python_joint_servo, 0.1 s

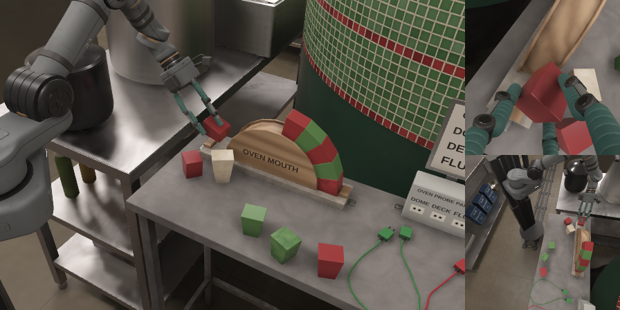R joints -41 0 49 96 -71 60 -137, 603 222 121, 41 -49 -77, 26 -75 61, 58. Torso joints 936. Base. Camera 243 -755 819, 32 72 -62, 92 -38 3
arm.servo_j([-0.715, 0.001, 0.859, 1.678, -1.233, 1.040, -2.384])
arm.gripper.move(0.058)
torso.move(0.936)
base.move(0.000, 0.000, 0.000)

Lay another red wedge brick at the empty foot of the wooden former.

arm.servo_j([-0.720, -0.018, 0.956, 1.591, -1.263, 1.075, -2.566])
arm.gripper.move(0.046)
